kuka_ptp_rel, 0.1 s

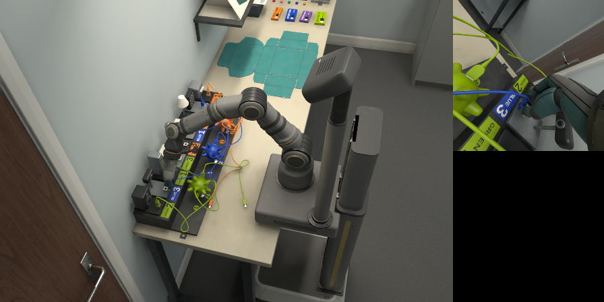R joints -4 29 5 96 44 51 -111, 501 168 122, 14 0 -99, 1 100 0, 2, tips 8 29 104, 15 48 106, 5 38 55. Torso joints 573. Base. Camera -63 1037 1491, 23 -60 -77, -96 -28 -7

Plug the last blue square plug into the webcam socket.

PTP_REL {A1 -0.03, A2 0.50, A3 -0.07, A4 -0.93, A5 -0.24, A6 0.34, A7 0.34}
GRIP(0.0)
